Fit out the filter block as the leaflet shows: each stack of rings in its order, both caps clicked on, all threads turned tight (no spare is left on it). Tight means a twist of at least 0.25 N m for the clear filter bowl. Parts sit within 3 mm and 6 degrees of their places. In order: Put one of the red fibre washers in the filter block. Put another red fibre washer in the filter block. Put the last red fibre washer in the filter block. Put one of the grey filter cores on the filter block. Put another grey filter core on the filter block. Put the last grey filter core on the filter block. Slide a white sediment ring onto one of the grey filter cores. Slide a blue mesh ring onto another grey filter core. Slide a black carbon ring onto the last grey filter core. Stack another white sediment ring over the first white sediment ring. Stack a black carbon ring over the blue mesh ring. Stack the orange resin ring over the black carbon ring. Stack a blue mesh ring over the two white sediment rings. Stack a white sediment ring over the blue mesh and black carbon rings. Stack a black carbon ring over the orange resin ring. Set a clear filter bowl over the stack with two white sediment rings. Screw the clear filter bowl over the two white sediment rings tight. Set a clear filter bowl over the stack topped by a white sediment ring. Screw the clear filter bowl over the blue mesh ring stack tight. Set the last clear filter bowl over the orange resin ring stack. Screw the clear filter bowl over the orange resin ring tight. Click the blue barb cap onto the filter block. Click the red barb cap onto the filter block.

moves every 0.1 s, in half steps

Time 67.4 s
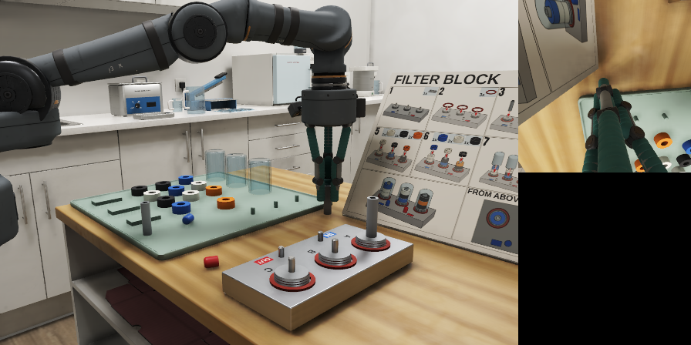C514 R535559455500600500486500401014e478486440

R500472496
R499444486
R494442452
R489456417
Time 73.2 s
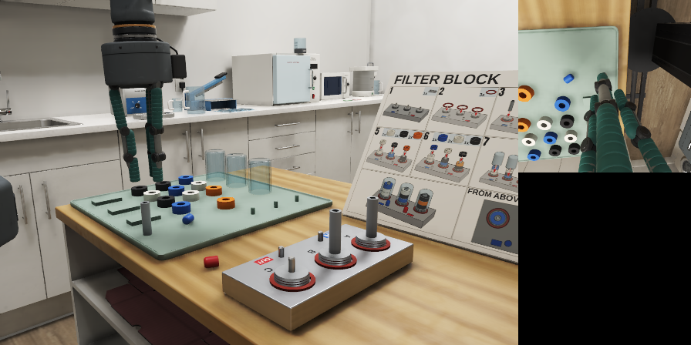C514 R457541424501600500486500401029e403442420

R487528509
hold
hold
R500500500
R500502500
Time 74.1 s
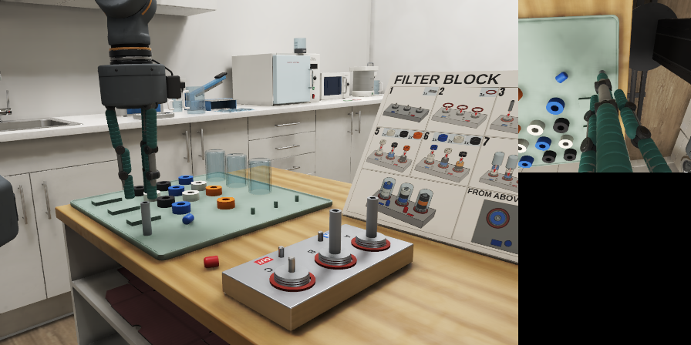C514 R454548426500600500486500401029e404443421

R502528500
R500532498
R500534500e521504506
R500532500e523502508
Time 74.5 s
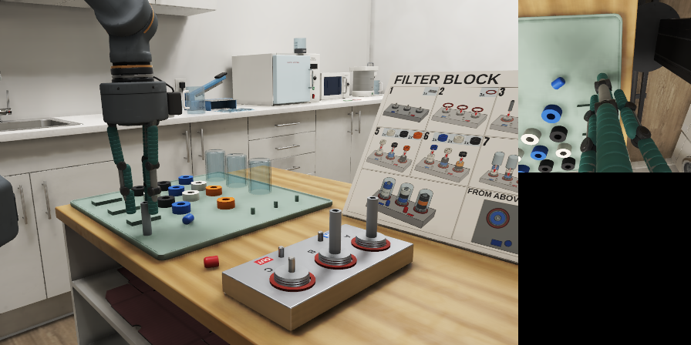C514 R454555426500600500486500401029e408445421

R502520500
hold
hold
R500500500500500500481
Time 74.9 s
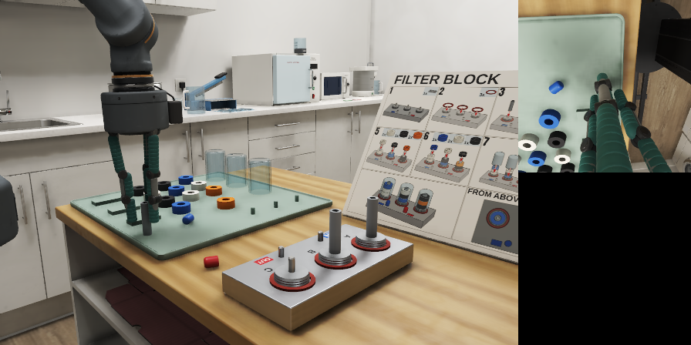C514 R454558426500600500486500401029e410445422

hold
R500500500
hold
hold
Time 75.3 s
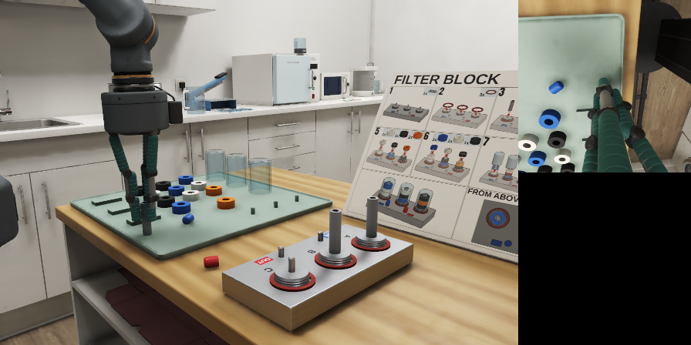C514 R454558426500600500486500401014e410445422

hold
hold
hold
R502472498
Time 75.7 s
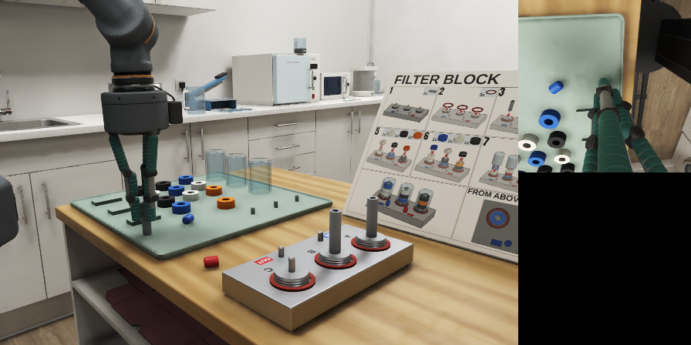C514 R454557426500600500486500401014e410445422

R509446491
R531446469
R558460445
R574472431
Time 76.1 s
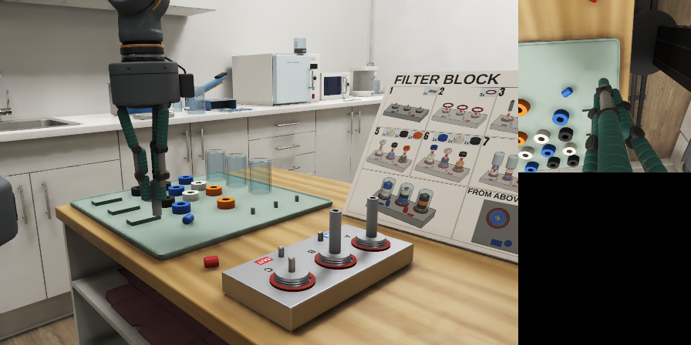C514 R463546418500600500486500401013e410443420

R576482427
R576484427
R576484425
R576486427
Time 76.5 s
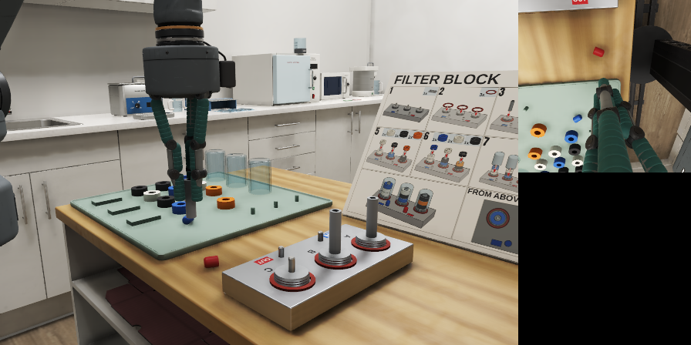C514 R480543402500600500486500401013e425446416

R576486427
R576484427e567528466
R576486427
R576486427
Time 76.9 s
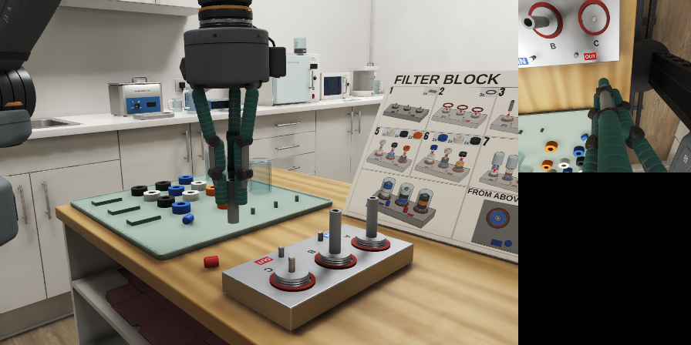C514 R496539386499600500486500401013e441452408

R576486429
R571494434
R561506441
R541522460
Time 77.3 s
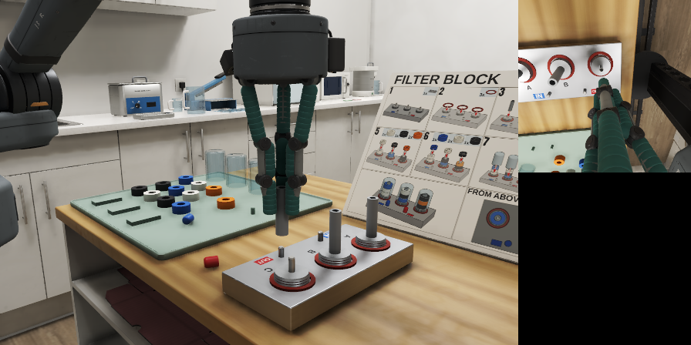C514 R511539372499600500486500401013e458458399

R519534482
R506524497
hold
hold
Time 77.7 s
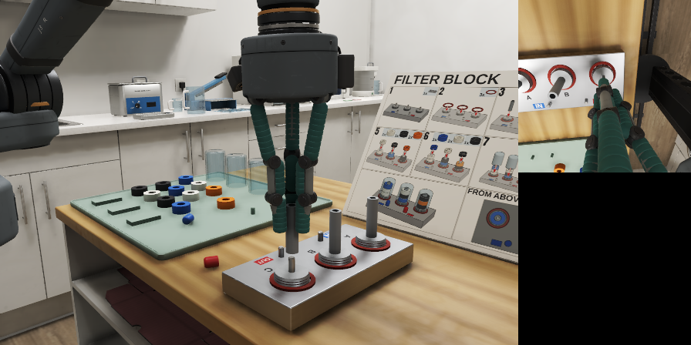C514 R512543371500600500487500401013e460460397

hold
R498502500
R498504502
R498508502
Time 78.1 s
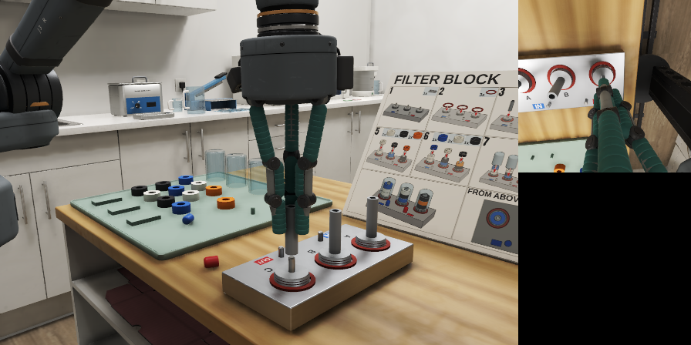C514 R512544371500600500486500401013e460460397

R500510502
R500510500
R500510500
R500508500
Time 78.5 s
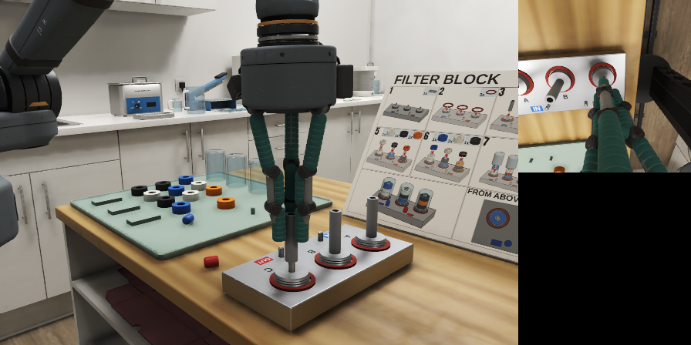C514 R512546371500600500486500401013e460461397

R500508500
R500510500
R500510500
R500508500
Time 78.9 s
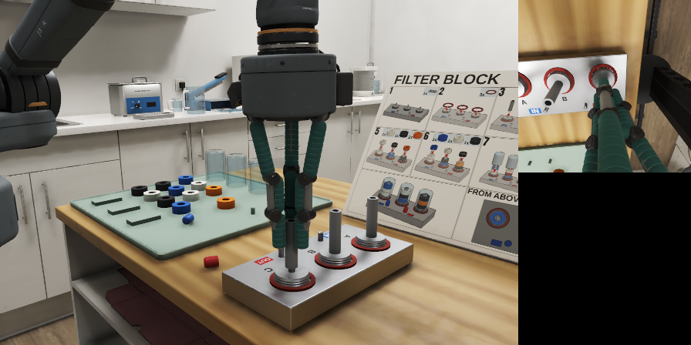C514 R512548371500600500487500401013e460462397

R500508500
R500510500500500500515
hold
hold
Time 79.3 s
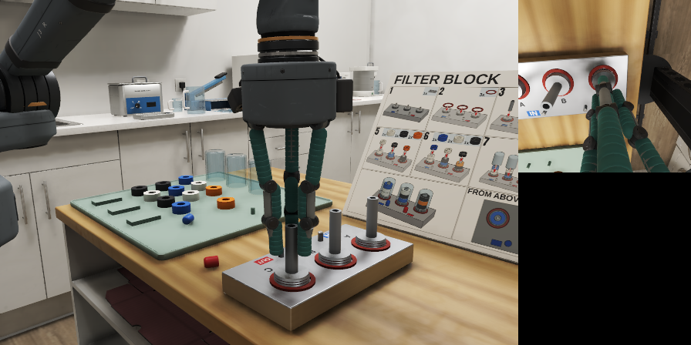C514 R512549371500600500486500401025e460463397

hold
hold
hold
R500472500e494498503
R498444504e491482507
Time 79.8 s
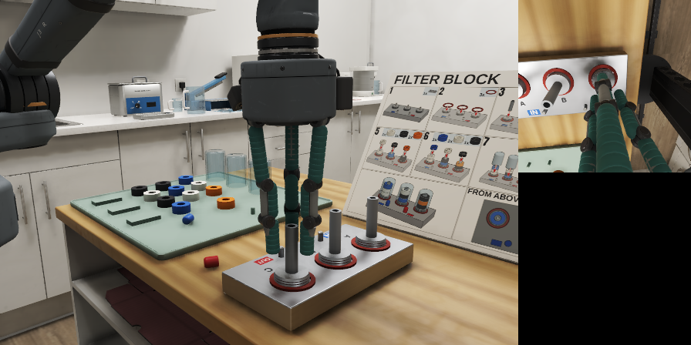C514 R512547371500600500486500401029e460462397

R485442531e478472522
R471460563500500502522
R461482586
R458500596
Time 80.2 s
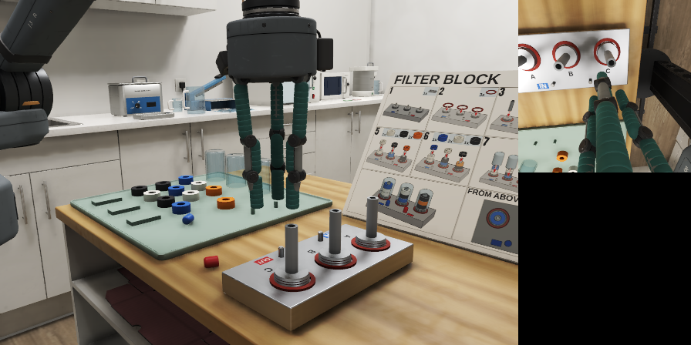C514 R507538383500600500487500401037e452456405

R456510598
R456510596
R456510596
R456510598
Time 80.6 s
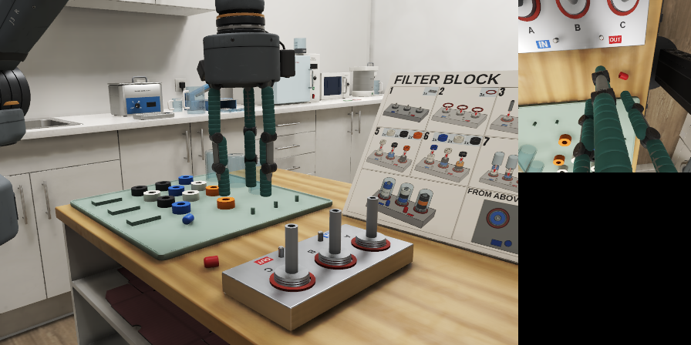C514 R497540404500600500486500401051e441453416

R458510598
R456510596
R456510596
R456510596502500500500e461504535
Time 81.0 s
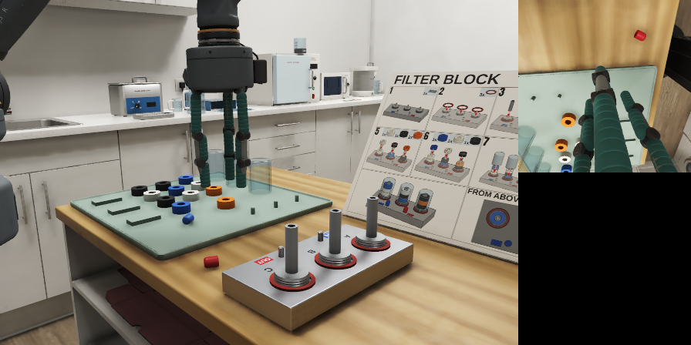C514 R488542425500600499486499401051e432450425

R456510598
R456510598
R458510598
R456512596
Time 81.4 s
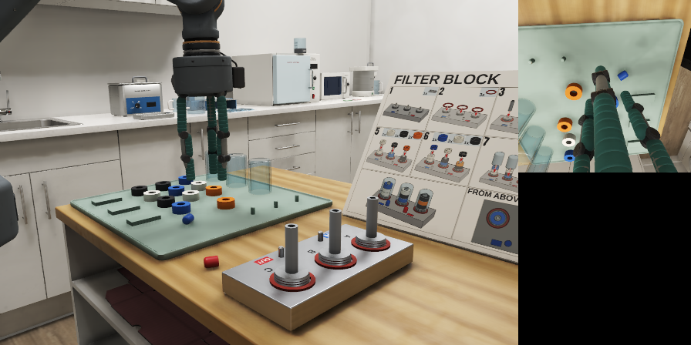C514 R478545447500600500486500401051e424451433

R456510596
R458510596
R460514594
R461522586
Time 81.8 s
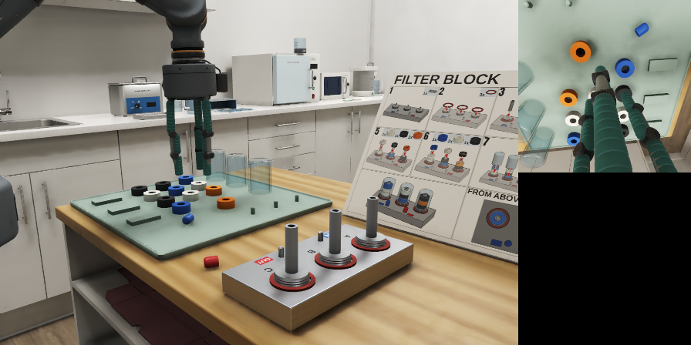C514 R469547468500600499486499401051e420453443

R473534561
R485540533
R495528514
hold
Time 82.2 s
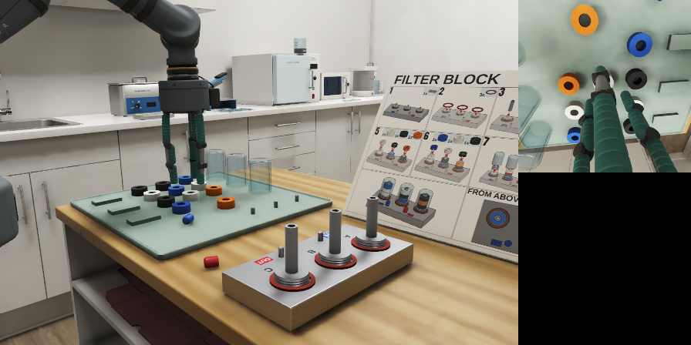C514 R465554477500600499486499401051e419457448

hold
hold
R500518500
R498536500
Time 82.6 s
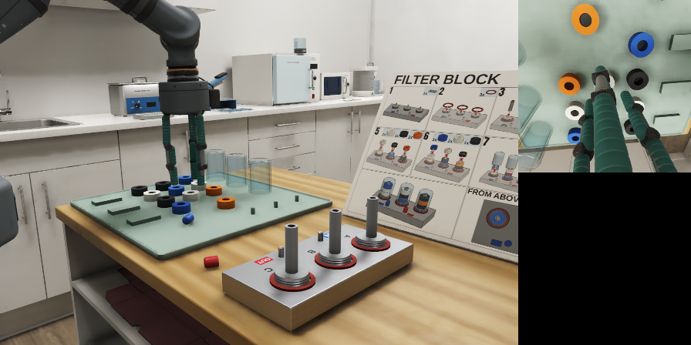C514 R465556477500600500486500401051e420457448

R498536500e502522504
R500524502
R500518500
R502516500
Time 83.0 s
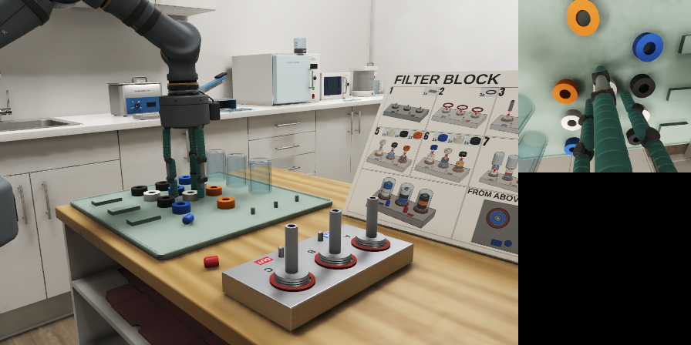C514 R464562477500600500486500401051e421461449

R502510500
hold
hold
R500500500500500500479
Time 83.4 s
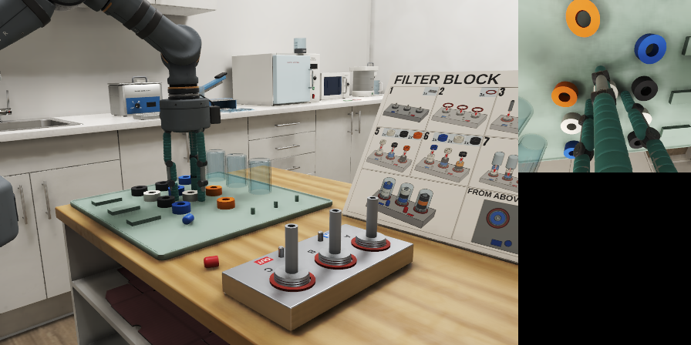C514 R465563477500600500486500401051e421462449

hold
hold
hold
hold
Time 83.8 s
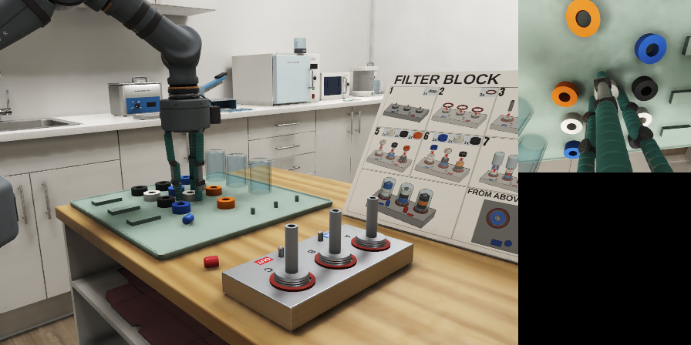C514 R465564477500600500486500401034e421462449

hold
R500500500500500500495
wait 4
R507474491
R520450478
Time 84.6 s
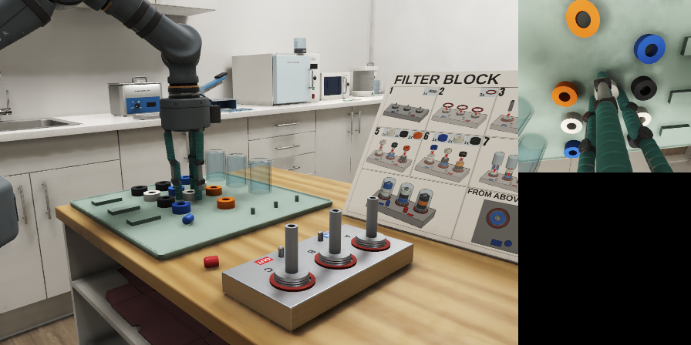C514 R466560476501600500486500401033e421459447

R542450454
R563464434
R576472425
R578476423
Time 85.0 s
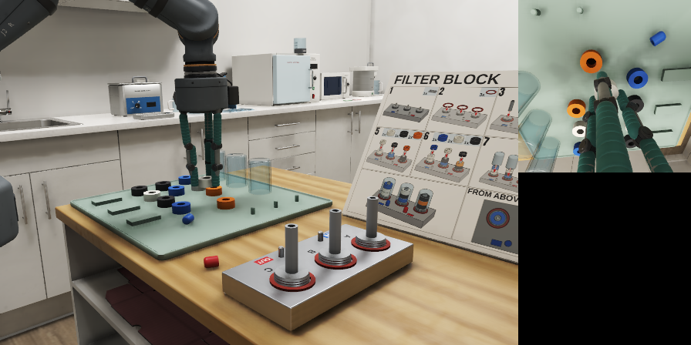C514 R477552464500600500486500401033e427457442

R576476423
R574478423e548508470
R576478423
R576478421
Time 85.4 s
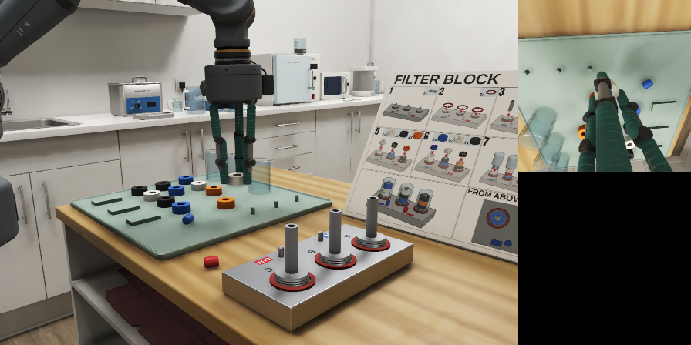C514 R496547445500600500486500401033e442458433

R578476421
R578476421
R576478423
R576478423
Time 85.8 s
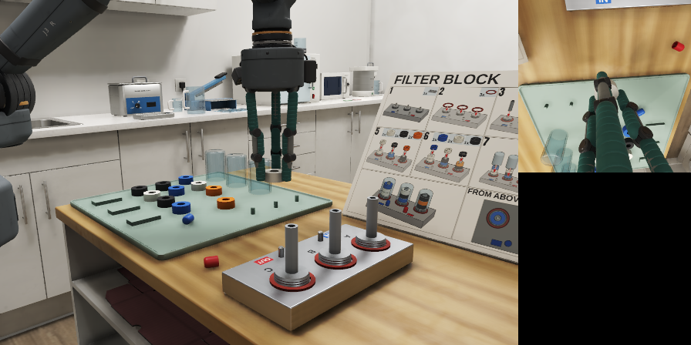C514 R511542430500600500486500401033e453459427

R576478423
R576478423
R576478423e570526452
R576478423e570528448
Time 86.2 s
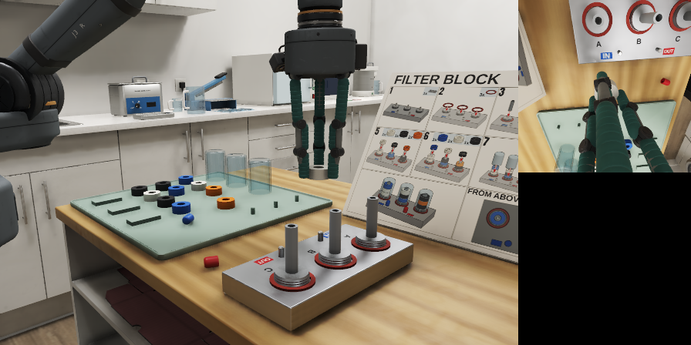C514 R527537413499600500486500401033e469463417

R572486426
R564498432
R544516456
R520532480
